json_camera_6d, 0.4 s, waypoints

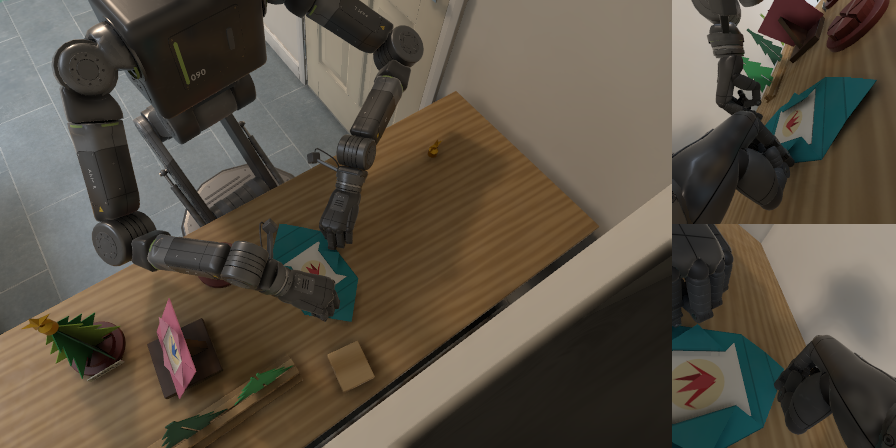R -27 170 908, 16 56 81, 98 -1 -19, 0, tips 21 44 80, 17 48 124, 6 44 74, -10 40 66, -22 38 60. L -3 48 1005, 6 75 66, 44 -61 66, 0, tips 21 -44 80, 18 -45 124, 6 -44 74, -10 -40 66, -22 -38 59. Camera 928, 2 -46 -89
{"right": {"position": [-0.027, 0.170, 0.908], "rotation": [0.099, -0.826, 0.554, 0.982, -0.009, -0.189], "gripper": 0.000, "thumb": [0.021, 0.044, 0.080], "index": [0.017, 0.048, 0.124], "middle": [0.006, 0.044, 0.074], "ring": [-0.010, 0.040, 0.066], "little": [-0.022, 0.038, 0.060]}, "left": {"position": [-0.003, 0.048, 1.005], "rotation": [-0.897, -0.251, 0.363, 0.437, -0.614, 0.657], "gripper": 0.000, "thumb": [0.021, -0.044, 0.080], "index": [0.018, -0.045, 0.124], "middle": [0.006, -0.044, 0.074], "ring": [-0.010, -0.040, 0.066], "little": [-0.022, -0.038, 0.059]}}

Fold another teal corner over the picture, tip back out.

{"right": {"position": [0.038, 0.218, 0.902], "rotation": [-0.146, -0.803, 0.578, 0.971, -0.229, -0.073], "gripper": 0.000, "thumb": [0.021, 0.045, 0.080], "index": [0.017, 0.049, 0.125], "middle": [0.006, 0.044, 0.075], "ring": [-0.010, 0.040, 0.067], "little": [-0.022, 0.038, 0.060]}, "left": {"position": [-0.003, 0.053, 1.018], "rotation": [-0.896, -0.258, 0.361, 0.440, -0.629, 0.642], "gripper": 0.000, "thumb": [0.021, -0.044, 0.081], "index": [0.017, -0.050, 0.125], "middle": [0.006, -0.044, 0.074], "ring": [-0.010, -0.040, 0.066], "little": [-0.022, -0.039, 0.059]}}
